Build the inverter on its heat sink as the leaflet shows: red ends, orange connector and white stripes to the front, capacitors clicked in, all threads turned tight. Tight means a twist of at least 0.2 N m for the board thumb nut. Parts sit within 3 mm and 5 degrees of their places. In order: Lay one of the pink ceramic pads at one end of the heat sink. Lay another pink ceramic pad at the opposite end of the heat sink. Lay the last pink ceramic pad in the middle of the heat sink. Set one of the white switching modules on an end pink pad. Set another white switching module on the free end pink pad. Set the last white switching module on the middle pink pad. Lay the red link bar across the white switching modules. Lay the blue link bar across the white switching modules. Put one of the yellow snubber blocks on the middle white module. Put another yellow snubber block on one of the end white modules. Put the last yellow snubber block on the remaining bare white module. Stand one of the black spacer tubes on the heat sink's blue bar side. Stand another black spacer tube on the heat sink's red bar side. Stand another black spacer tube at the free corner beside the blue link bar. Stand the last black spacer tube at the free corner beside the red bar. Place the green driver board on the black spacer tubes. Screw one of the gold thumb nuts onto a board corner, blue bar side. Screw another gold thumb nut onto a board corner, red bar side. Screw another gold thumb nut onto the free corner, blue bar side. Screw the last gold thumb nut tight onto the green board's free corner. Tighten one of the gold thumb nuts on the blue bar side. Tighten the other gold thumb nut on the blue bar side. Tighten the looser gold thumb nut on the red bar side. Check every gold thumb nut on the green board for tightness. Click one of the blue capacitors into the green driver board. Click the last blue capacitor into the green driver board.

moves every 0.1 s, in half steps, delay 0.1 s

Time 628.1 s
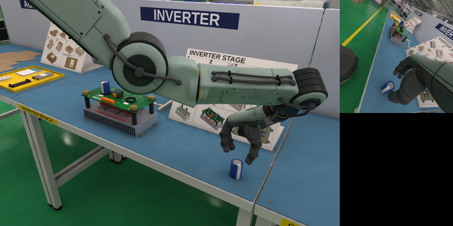C527 R549606397500600500444500583052t520520648i531592650m508591649r487548580e486533368

R499548498499490498500t500505500i500495500m500496500
R499548498m500496500
R500538500t500504500i500496500m500496500
R500520500t500503500i500495500m500496500
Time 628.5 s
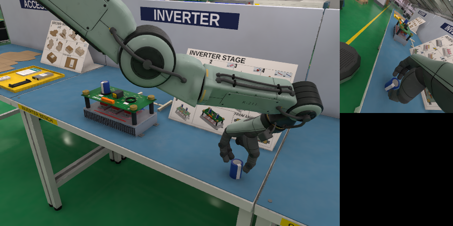C527 R549616396500600500440500580042t520525648i531586650m508587649r487548580e491529369

Rt500503500m500496500
Rt500503500i500496500m500496500
Rt500503500i500496500m500496500
Rt500503500i500496500m500496500
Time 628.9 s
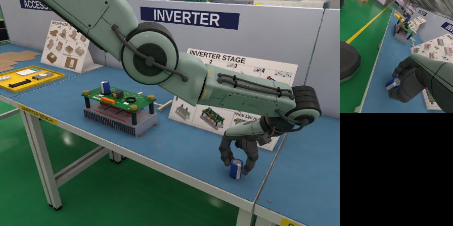C527 R549616396501600500440501580033t520529648i531581650m508581649r487548580e491529369

Rt500503500i500495500m500496500
Rt499504500i500495500m500496500
Rt500501500i499500500m500501500
Rt501516496i499494498m499494497r500500498
